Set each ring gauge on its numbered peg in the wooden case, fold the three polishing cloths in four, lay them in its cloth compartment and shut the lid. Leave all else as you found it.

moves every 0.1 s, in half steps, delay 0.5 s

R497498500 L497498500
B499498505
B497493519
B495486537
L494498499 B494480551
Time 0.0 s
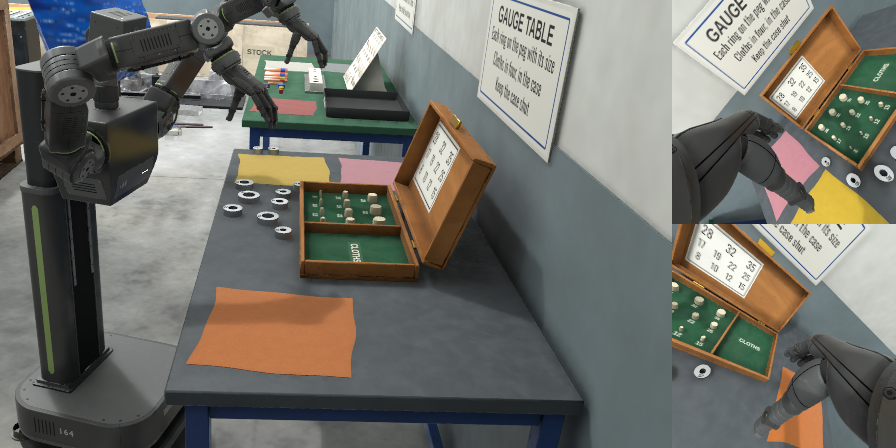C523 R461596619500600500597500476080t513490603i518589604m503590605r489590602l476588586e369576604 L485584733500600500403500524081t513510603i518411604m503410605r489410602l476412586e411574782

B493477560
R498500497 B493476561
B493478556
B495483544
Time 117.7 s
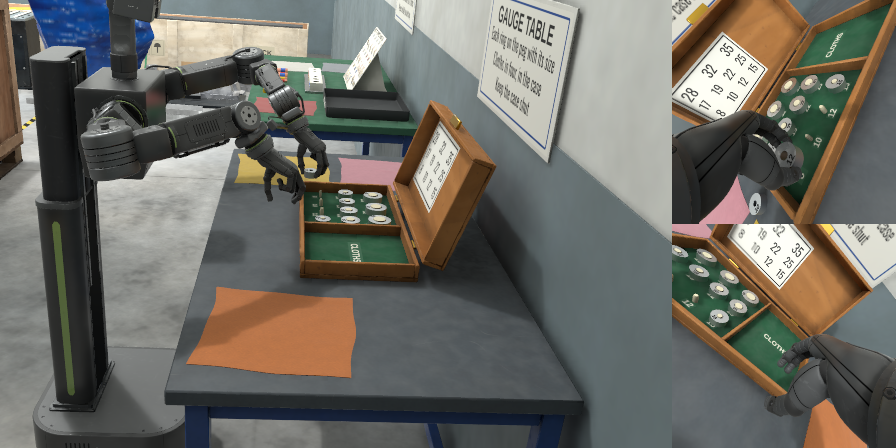C523 R480639618500600500600500505041t512513605i520566606m506566606r492534555l482533550e401602565 L494652699500600500409499541028t513481604i520440605m505440605r492464547l482465542e443597778

L509548473
L504534489
hold
hold
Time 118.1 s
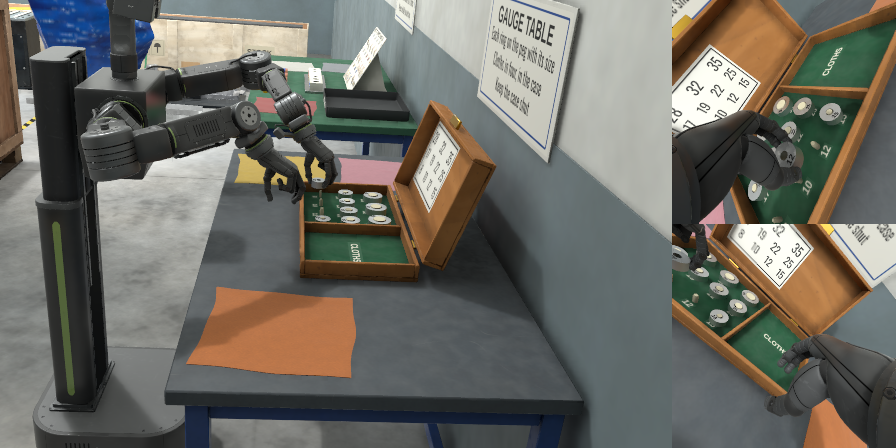C523 R480639618500600500600500505041t512513605i520566606m506566606r492534555l482533550e401602565 L500652681499600500408499539028t513481604i520440605m505440605r492464547l482465542e450598761

hold
hold
hold
L498498504
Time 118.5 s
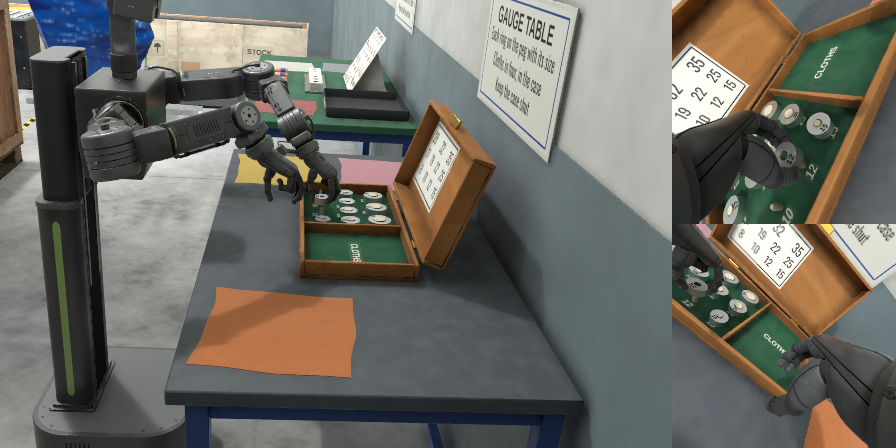C523 R480639618500600500600500505041t512513605i520566606m506566606r492534555l482533550e401602565 L502661674500600500408500539028t513481604i520440605m505440605r492464547l482465542e452603753

L498498507
hold
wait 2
Lt502477493i498513496
L498500504
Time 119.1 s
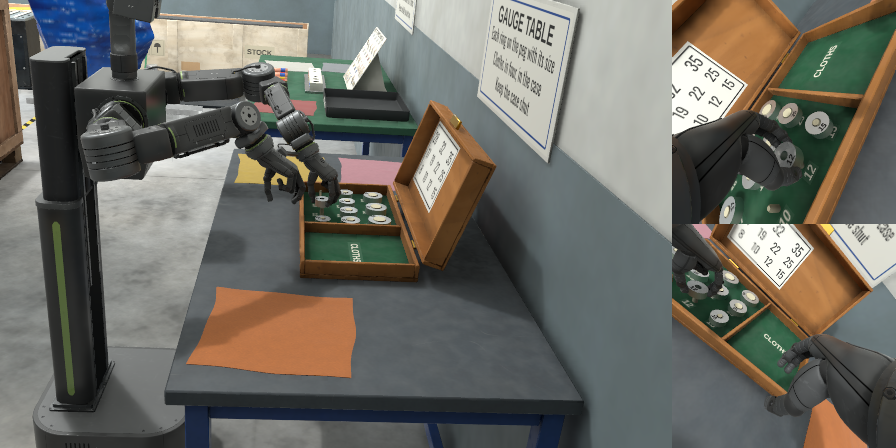C523 R480639618500600500600500505041t512513605i520566606m506566606r492534555l482533550e401602565 L502661674500600500408500539028t513481604i520440605m505440605r492464547l482465542e452604753

L498502504
L499504506
L498506504
L498506504
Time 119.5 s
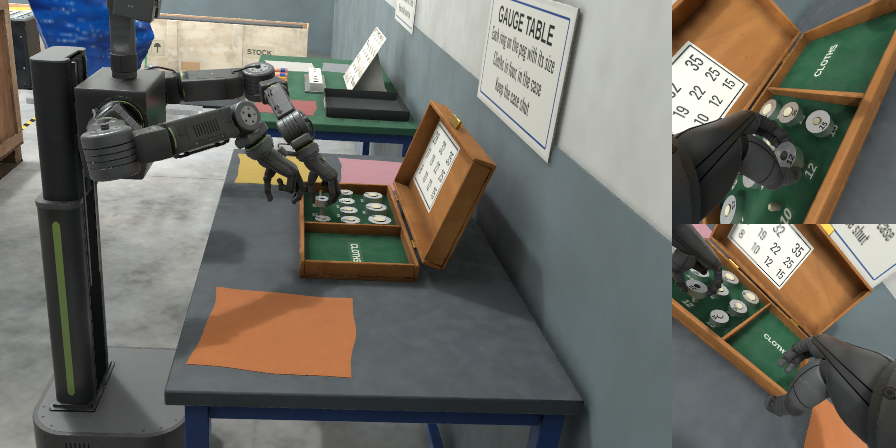C523 R480639618500600500600500505041t512513605i520566606m506566606r492534555l482533550e401602565 L502661674500600500408500539028t513481604i520440605m505440605r492464547l482465542e452604753

L498508501
L498510501
L498510501e501500494
L497510502
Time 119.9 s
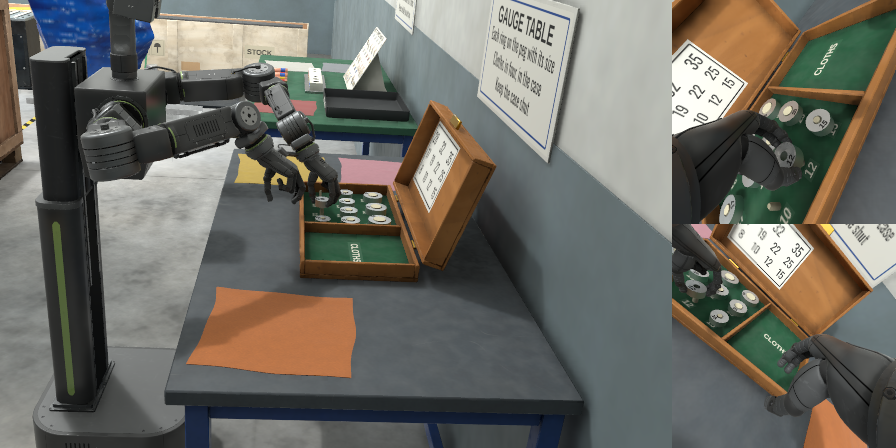C523 R480639618500600500600500505041t512513605i520566606m506566606r492534555l482533550e401602565 L502662675500600500408500539028t513481604i520441605m505440605r492464547l482465542e452604753

L497510502
L497512502
L498510504
L498510504
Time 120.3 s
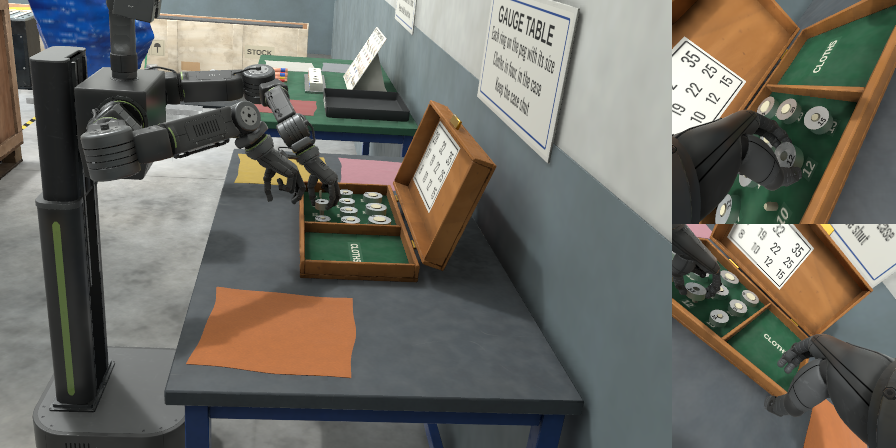C523 R480639618500600500600500505041t512513605i520566606m506566606r492534555l482533550e401602565 L502664675500600500408500539028t513481604i520441605m505440605r492464547l482465542e452605753

L498510504
L497510502
hold
L498504504
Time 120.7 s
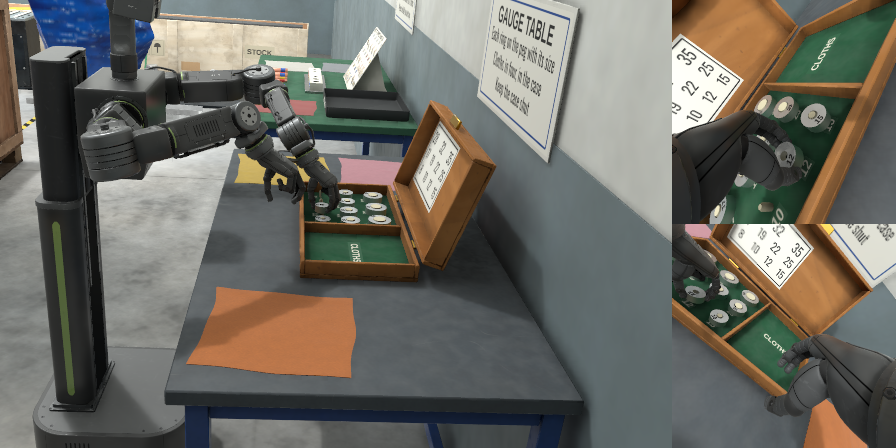C523 R480639618500600500600500505041t512513605i520566606m506566606r492534555l482533550e401602565 L502666675500600500408500539028t513481604i520440605m505440605r492464547l482465542e452605753

hold
hold
hold
Lt500486497i499508499m500507498
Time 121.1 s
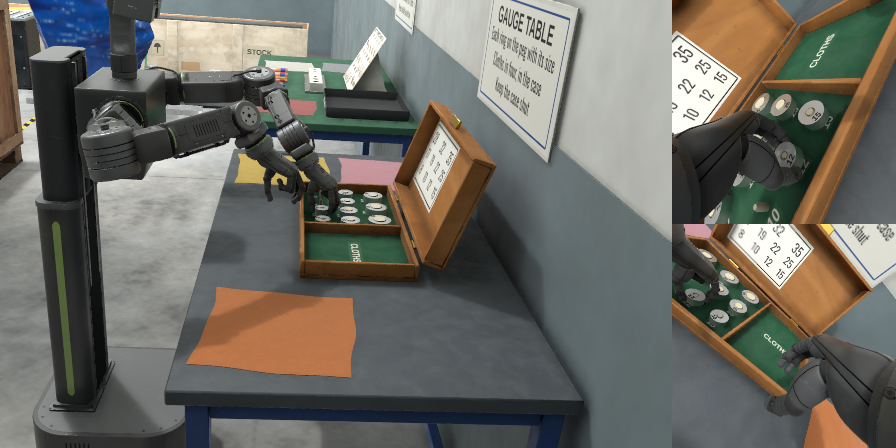C523 R480639618500600500600500505041t512513605i520566606m506566606r492534555l482533550e401602565 L502668675500600500408500539028t514481604i520440605m505440605r492464547l482465542e452607753

Lt500498500i500501500m500501500
Lt500501500i500499500m500499500
L497500502t500501500i500499500m500499500
Lt500502500i500498500m500498500
Lt500502500i500498500m500498500
Lt500503500i500497500m500497500
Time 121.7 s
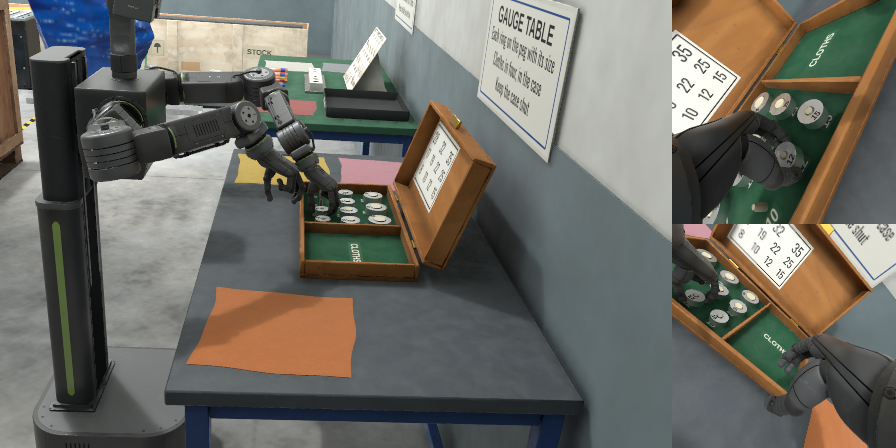C523 R480639618500600500600500505041t512513605i520566606m506566606r492534555l482533550e401602565 L502669675500600500408500539029t514482605i520440605m505440605r492464547l482465542e452607753

Lt500503500m500498500
Li499500500m500499500r500500501l500500501
hold
Lr500502503
Lt499500500r500501505l501502504
Lt499499500i500499500r500501503l501503504
Lr500500502l500501504
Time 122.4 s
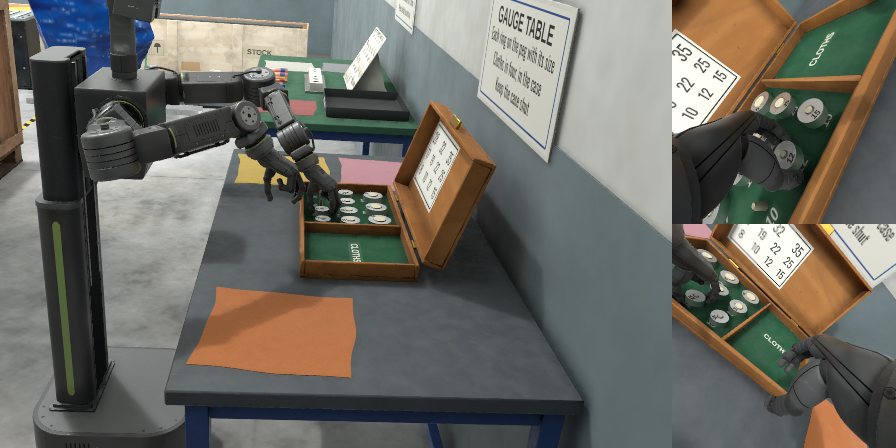C523 R480639618500600500600500505041t512513605i520566606m506566606r492534555l482533550e401602565 L502669675500600500408500539039t514486605i521435606m505435605r492464547l482465542e452607753

Lr500500502l500500503
hold
L497494502
L497482502r500500502l500500501
L497460502
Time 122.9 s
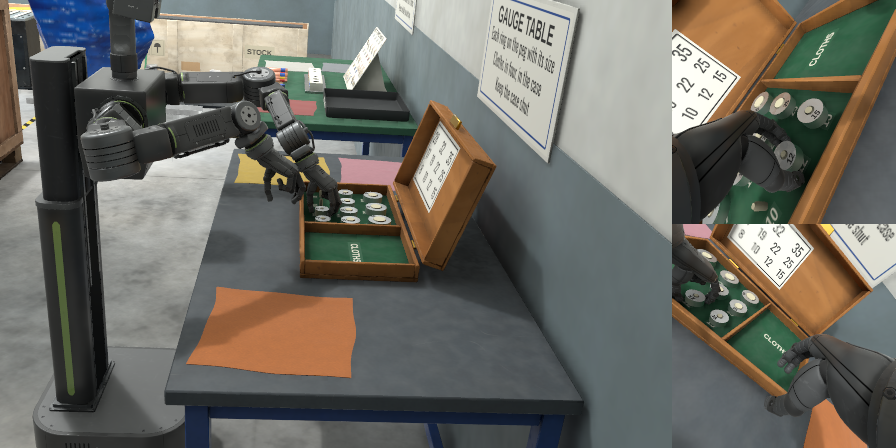C523 R480639618500600500600500505041t512513605i520566606m506566606r492534555l482533550e401602565 L502669675500600500408500539039t513487605i520436606m505435605r492466551l482467546e452607753

L498432504
L501418517500498500500r500500501
L504430548500492500500e489460534
L509450579500488500500e485468552
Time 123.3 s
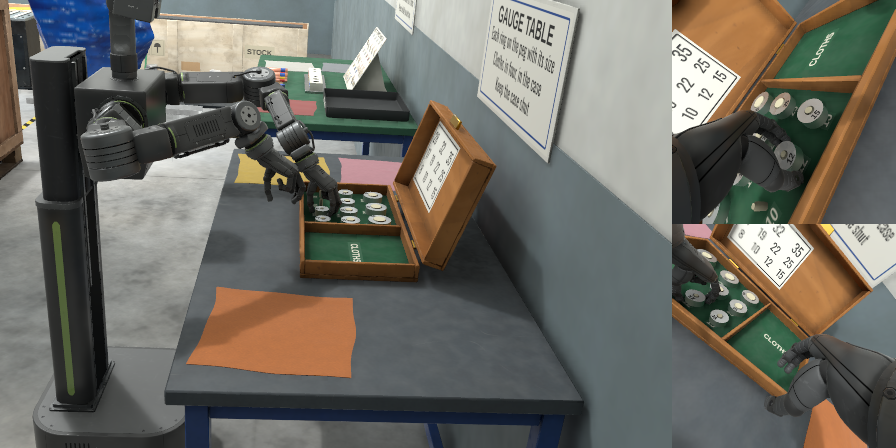C523 R480639618500600500600500505041t512513605i520566606m506566606r492534555l482533550e401602565 L502669675500600500408500539038t513486605i520435605m505435605r492466553l482467549e452607753

L512474603500484500500e481480569
L514488611500482500500
L515494613500482500500
L515496616501482502500
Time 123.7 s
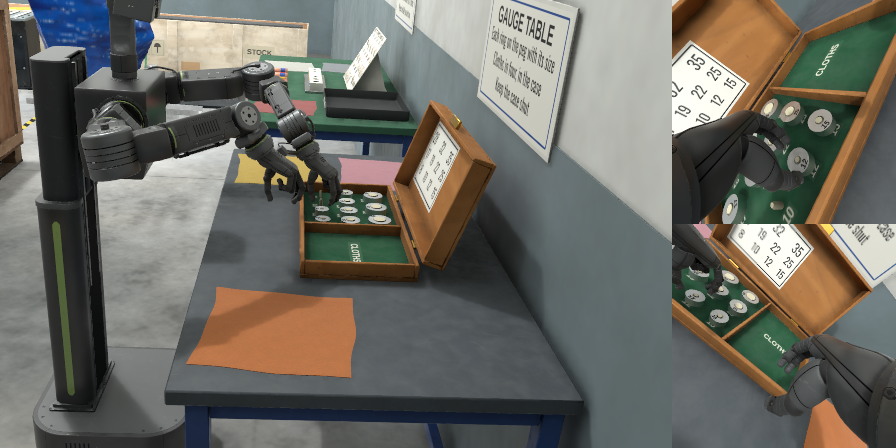C523 R480639618500600500600500505041t512513605i520566606m506566606r492534555l482533550e401602565 L502659676500600500408500538038t513486605i520435605m505435605r492466555l482467550e452602754

L515496616501482502500
L515496616501482502500e467496564
L514496614502482499500
L513502610502484499500
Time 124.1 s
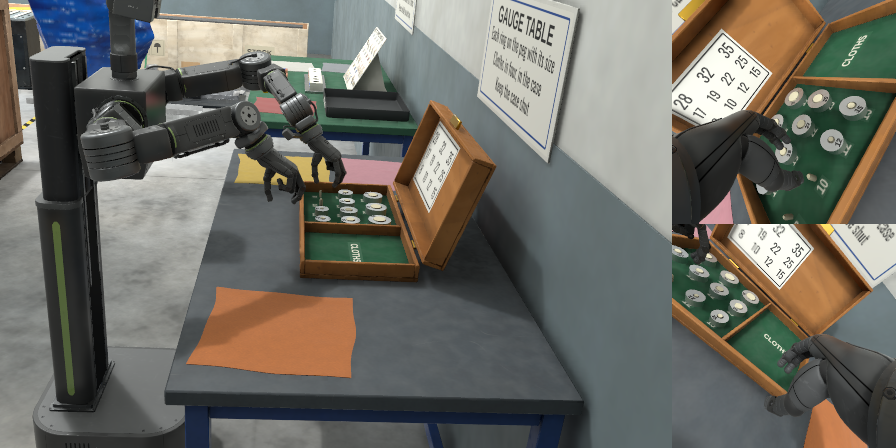C523 R480639618500600500600500505041t512513605i520566606m506566606r492534555l482533550e401602565 L505653693501600500404501529038t513486605i520435605m505435605r492466555l482467550e447598769

L513516600502486499500
L510530581500490500500
L507536553
L502532529
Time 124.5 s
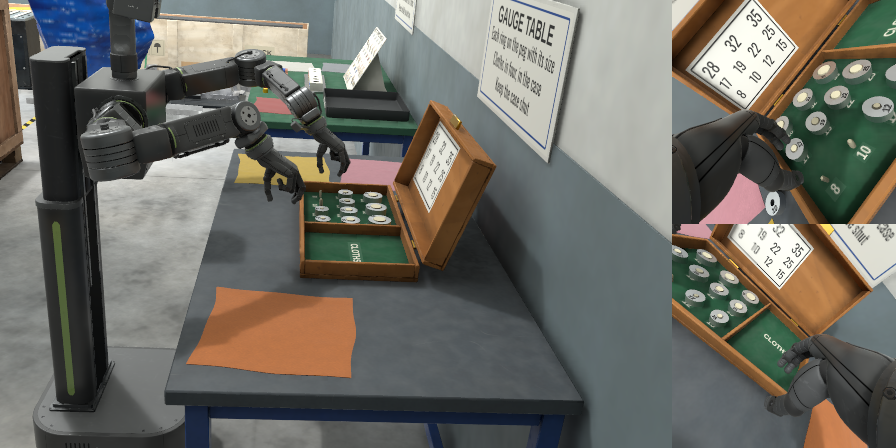C523 R480639618500600500600500505041t512513605i520566606m506566606r492534555l482533550e401602565 L508652711500600500402500520038t513486605i520435605m505435605r492466555l482467550e443598779

L500520513
hold
hold
hold
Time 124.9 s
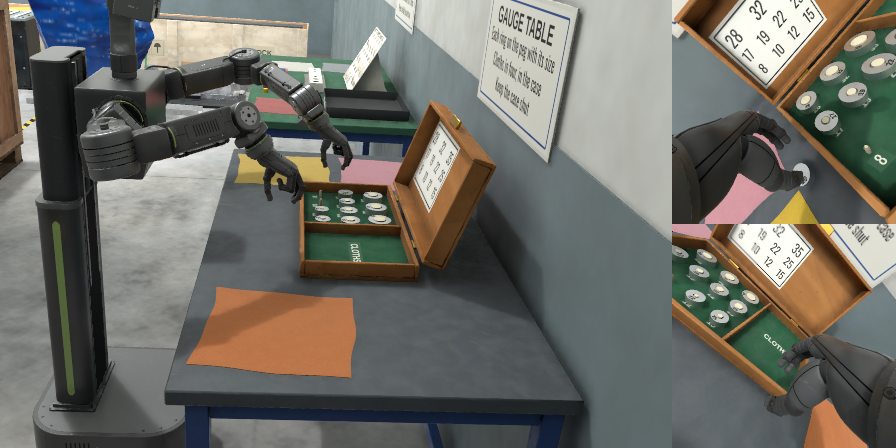C523 R479639618500600500600500505041t512513605i520566606m506566606r492534555l482533550e401602565 L510655729500600500401500511038t513486605i520435605m505435605r492466555l482467550e437600788

hold
hold
L497498500
hold
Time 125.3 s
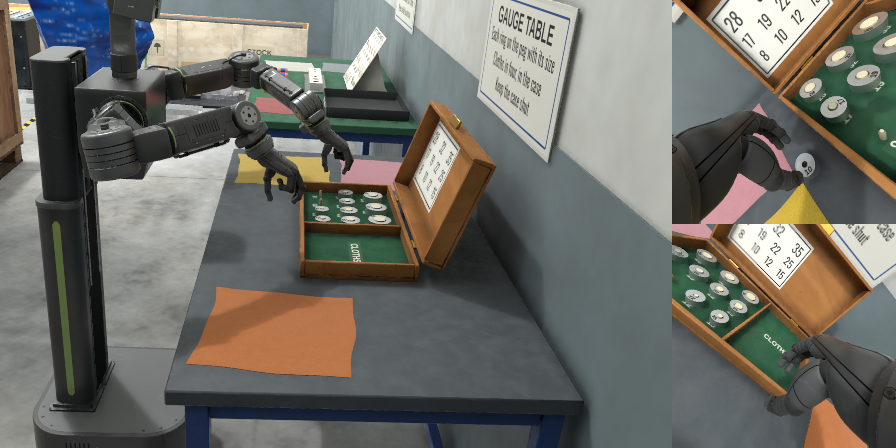C523 R480639618500600500600500505041t512513605i520566606m506566606r492534555l482533550e401602565 L511659732500600500401500510038t513486605i520435605m505435605r492466555l482467550e436603790

L497498500
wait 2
L497506500t500503500i500498500m500498500
L497514500500498500500
L497528500t500502500
L499540498i500499500e508510491
L500546500e510514490
L498548501e510518490
L498540501e506522495
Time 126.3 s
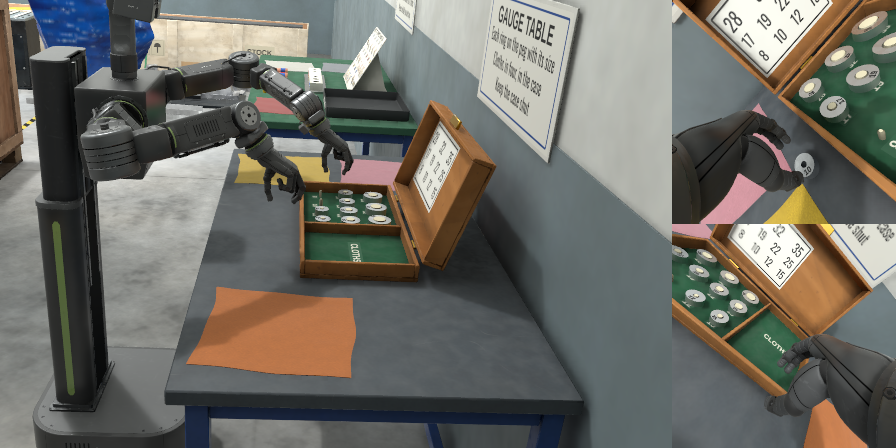C523 R480639618500600500600500505041t512513605i520566606m506566606r492534555l482533550e401602565 L511660732500600500401500510040t513487605i520434605m505434605r492466555l482467550e437603790

L497528502
L497514500500500500500
hold
hold
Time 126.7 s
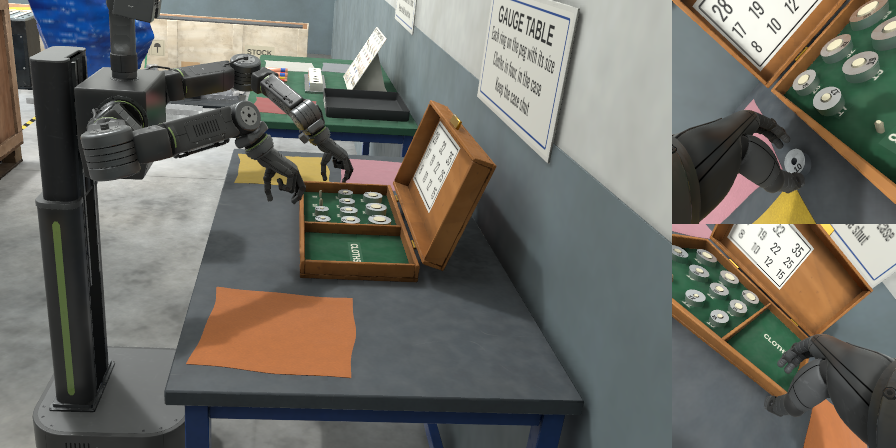C523 R480639618500600500600500505041t512513605i520566606m506566606r492534555l482533550e401602565 L511667732500600500400500509043t513488605i520433605m505433605r492466555l482467550e438605789

L498498501
hold
Lt500497500i500503500m500503500
Lt500495500i500505500m500505500
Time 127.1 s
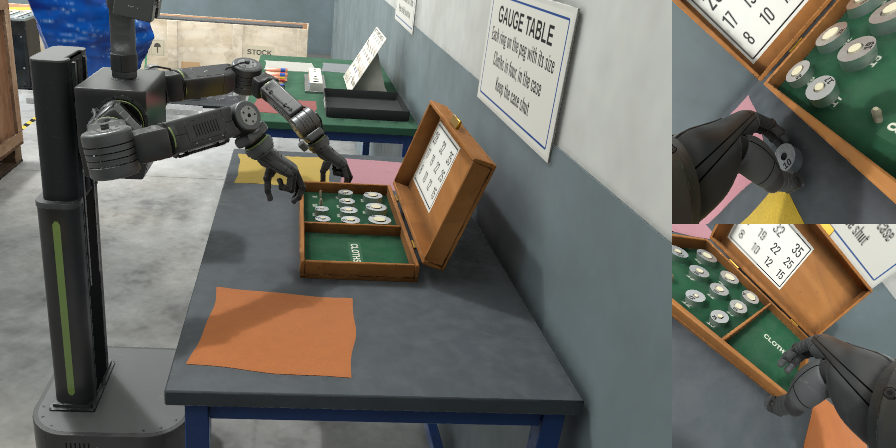C523 R480639618500600500600500505041t512513605i520566606m506566606r492534555l482533550e401602565 L511672732500600500400500509043t513488605i520433605m505433605r492466555l482467550e438608789

Lt500495500i500505500m500505500
Lt500495500i500505500m500505500
Lt500495500i500506500m500505500
Lt500495500i500506500m500505500
Lt500500499i500503500m500500499
Lt500490498i500504499m500504498r500500499
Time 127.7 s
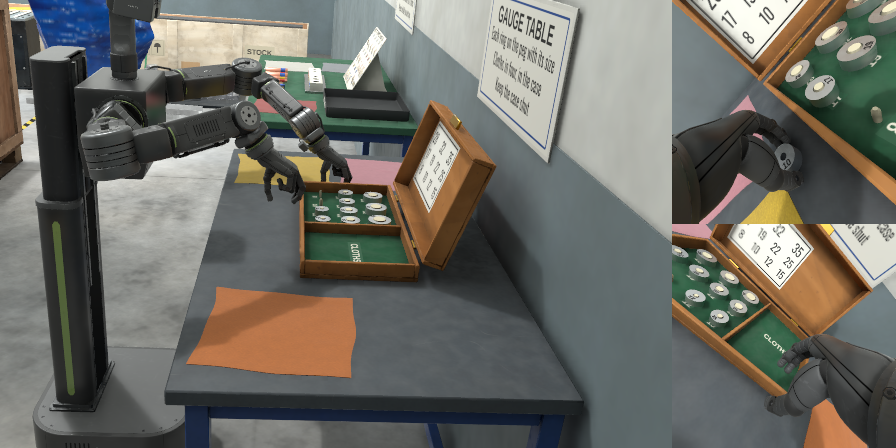C523 R480639618500600500600500505041t512513605i520566606m506566606r492534555l482533550e401602565 L511672732500600500400500509036t513485605i520436606m505437605r492466555l482467550e438608788

Lt501481495i499507498m500508497r500500497l501500498
hold
Li499508498m499509498
Lt502483496r500500498l500500498
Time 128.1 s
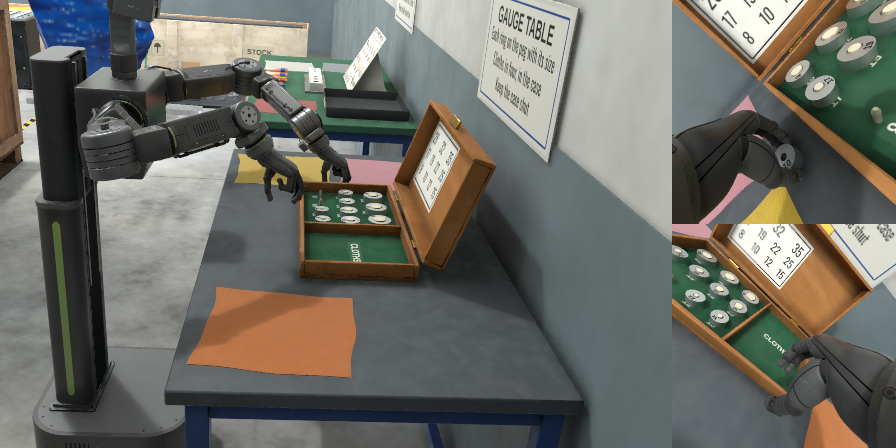C523 R480639618500600500600500505041t512513605i520566606m506566606r492534555l482533550e401602565 L511671732500600500400500509029t513483605i520442606m505440606r492466555l482467550e438608788

Lr500500498
Lr500500498l500500498
hold
Lm500510497r500500498l501499498
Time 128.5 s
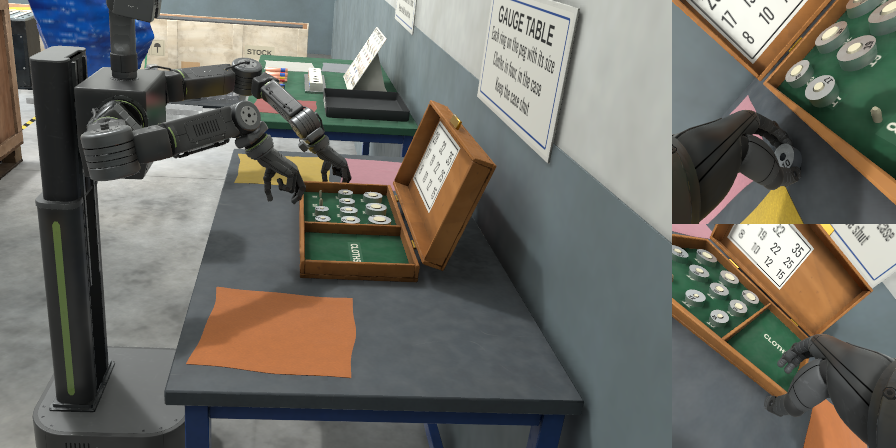C523 R480639618500600500600500505041t512513605i520566606m506566606r492534555l482533550e401602565 L511672732500600500400500509027t512480604i520442605m506440605r492466553l482467548e438608788

L498496501
L498488501
L498474501r500499498l500500498
L498450501
L497428500
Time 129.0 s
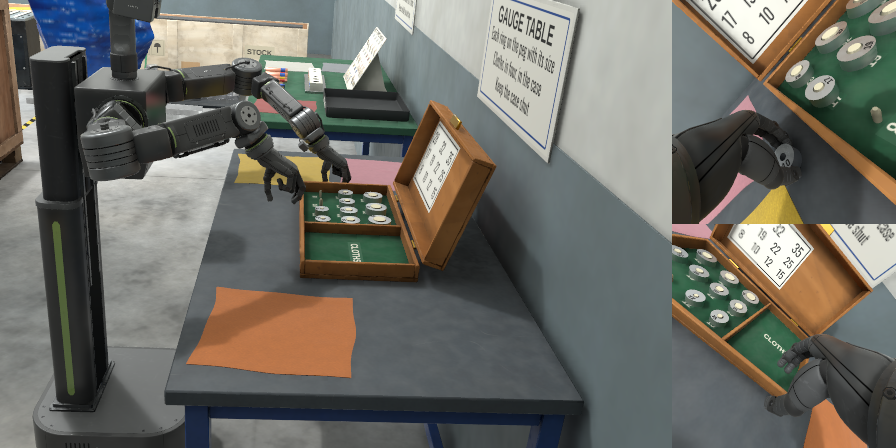C523 R480639618500600500600500505041t512513605i520566606m506566606r492534555l482533550e401602565 L511672732500600500400500509026t513480604i520443605m505440605r492466550l482467546e438608788

L494416489t501482495i498508498r499499499l500499500
L491418476t501480494i498510497m500511496
L486438450500504500500t501478493i498511497m500512496e511468476
L481466428500508500500t501476492m500513495r500499500e520476464
